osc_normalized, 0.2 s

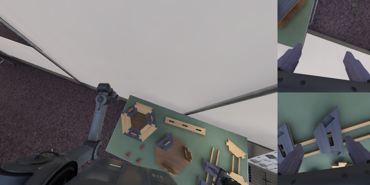R -1 -637 879, 4 -11 -99, 92 -39 8, 94. L 410 284 1011, 0 0 -100, 0 100 0, 94. Base. Camera 214 11 1788, 35 7 -93, 19 -98 0

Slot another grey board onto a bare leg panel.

[0.028, -0.119, -0.028, -0.009, 0.008, 0.115, -1.00, 0.000, 0.000, 0.000, 0.000, 0.000, 0.000, -1.00, 0.000, 0.000, 0.000]
